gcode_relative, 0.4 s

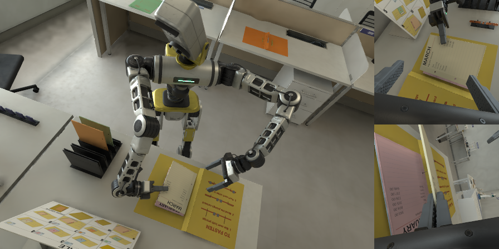R 495 -79 94, -6 95 -31, 14 32 94, 3. L 500 96 236, 11 -73 -68, -93 17 -33, 110. Base. Camera 807 -174 1064, -56 19 -80, 9 98 17

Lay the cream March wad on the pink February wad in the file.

T1 G91 G1 X0.2 Y1.2 Z-7.6 A0.0 B0.0 C0.0 S0.4
